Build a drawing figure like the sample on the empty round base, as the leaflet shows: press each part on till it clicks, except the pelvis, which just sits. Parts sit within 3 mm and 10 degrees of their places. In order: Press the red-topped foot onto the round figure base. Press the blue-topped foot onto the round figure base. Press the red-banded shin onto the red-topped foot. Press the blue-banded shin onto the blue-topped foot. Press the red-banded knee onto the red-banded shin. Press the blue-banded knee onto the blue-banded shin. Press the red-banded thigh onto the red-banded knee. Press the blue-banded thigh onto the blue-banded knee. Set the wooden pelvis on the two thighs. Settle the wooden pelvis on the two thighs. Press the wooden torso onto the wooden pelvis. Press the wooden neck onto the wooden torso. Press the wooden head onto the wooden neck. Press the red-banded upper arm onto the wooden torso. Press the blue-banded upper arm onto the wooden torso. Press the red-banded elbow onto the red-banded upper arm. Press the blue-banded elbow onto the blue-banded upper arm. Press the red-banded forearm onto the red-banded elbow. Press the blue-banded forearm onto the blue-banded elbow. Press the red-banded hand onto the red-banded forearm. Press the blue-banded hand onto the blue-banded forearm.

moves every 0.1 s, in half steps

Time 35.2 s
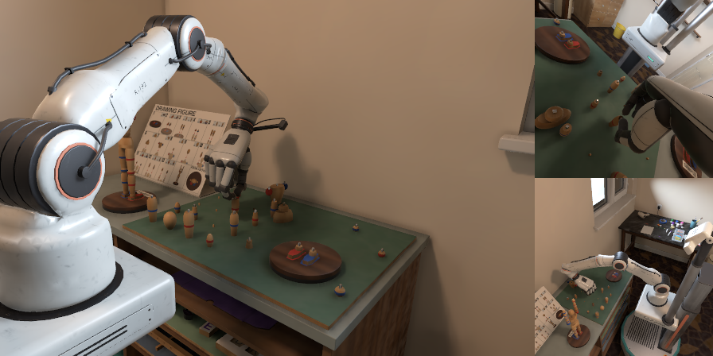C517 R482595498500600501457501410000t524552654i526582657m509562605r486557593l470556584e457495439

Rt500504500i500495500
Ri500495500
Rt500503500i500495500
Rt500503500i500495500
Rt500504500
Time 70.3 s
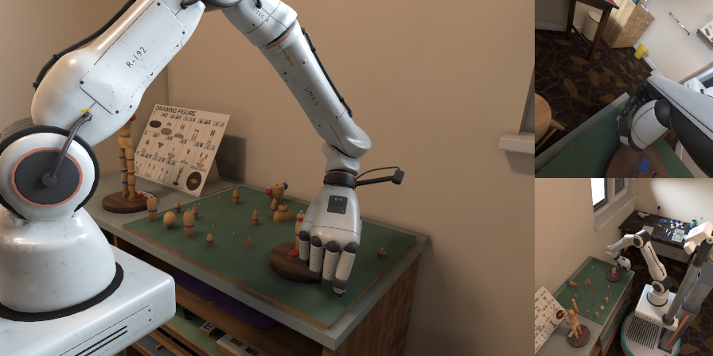C517 R541606406500600500473500404000t524554655i526580657m509561605r486557594l469556584e480472398

Rt500503500i501494500
R500496500t500499500i500499499
R500490500t500502499i500497498m500501500r500500499
R498482498t501503498i501497497m500501497r500500496l501500497
R498474498t501504498i501495498m500500495l501501496
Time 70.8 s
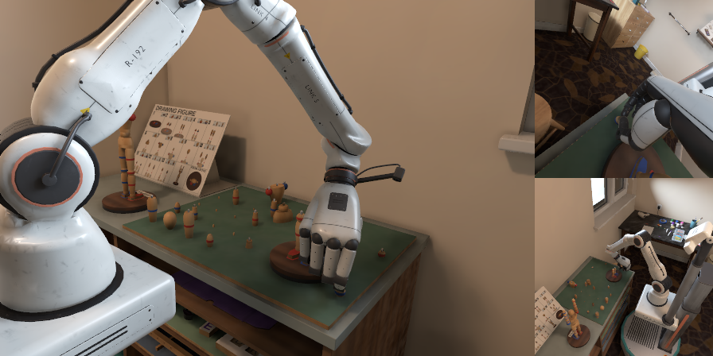C517 R541604406500600500473500404000t524556654i527575656m509562604r486557592l470556584e479471398

R498470498t501504498m500500495r500500496
R498470500i500496498m500500495r500500496l500501497
R498478500t501505498i501495498m500500496r500500496l500501497
Rt501506498m500500496r500501496l500501497
Rt501506497i501494497m500500496r500501496l500501497
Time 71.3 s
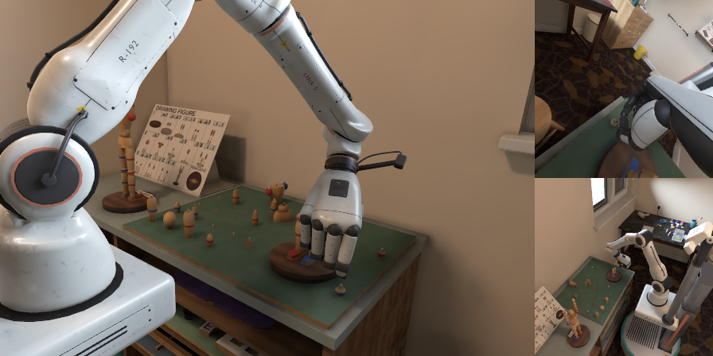C517 R541598406500600501473500404000t525557654i527573656m509562596r486557586l470558578e476469396

Rt500502499i500498499m500500496r500501496l500501497
Rt500501500i500499500m500501497r499501497l500501497
Rt500500499i500501500m500501499r499501499l500500499
R500504498t500497500i499505500m500500503r500500504l501499502
R500506498500502498500t500493500i499510500m500499510r500499505l501496505
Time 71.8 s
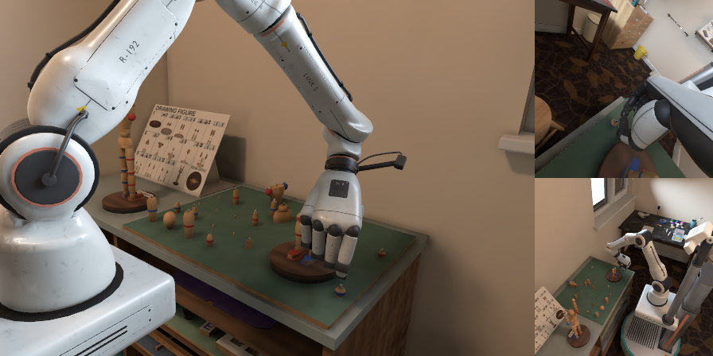C517 R541598406500600500473500404000t524555654i527575656m509563593r486558583l469558575e477469396

Rt500493500i498510500m500499507r500499510l501497509
R498498500500500500500t500495500r500499508
Rm500500503l500501504
Ri500501500r500500502l500500502
R500506498m500500503
